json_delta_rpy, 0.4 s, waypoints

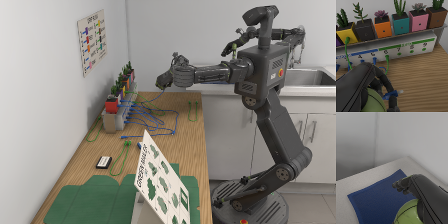R 430 -299 199, 11 41 -91, 96 -27 0, 96, tips 15 -12 123, 21 106 124, 4 106 125, -13 107 122, -28 104 102. L 463 311 118, 27 -36 -89, -63 -76 11, 1, tips 18 -35 106, 19 -57 108, 7 -45 63, -10 -43 56, -22 -41 51. Base. Camera -769 1580 764, 63 -66 -41, -73 -69 -1

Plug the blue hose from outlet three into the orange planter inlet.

{"right": {"position": {"x": 0.2, "y": 0.3, "z": 0.0}, "rotation": {"roll": -0.2, "pitch": -0.1, "yaw": 0.3}, "thumb": {"thumb_x": 0.0, "thumb_y": 0.1, "thumb_z": 0.0}, "index": {"index_x": 0.0, "index_y": -0.1, "index_z": 0.0}}, "left": {"position": {"x": 36.4, "y": 34.3, "z": 10.0}, "rotation": {"roll": -1.5, "pitch": 0.9, "yaw": 24.3}, "grip": 0.00, "thumb": {"thumb_x": 1.0, "thumb_y": -4.9, "thumb_z": -2.0}, "index": {"index_x": 1.0, "index_y": 5.1, "index_z": -2.0}, "middle": {"middle_x": 0.0, "middle_y": 0.3, "middle_z": 0.6}, "ring": {"ring_x": -0.2, "ring_y": -0.4, "ring_z": -0.3}, "little": {"little_x": 0.5, "little_y": 0.0, "little_z": 0.0}}, "base": {"forward": 0.0, "left": 0.2, "turn_left": 0.0}}
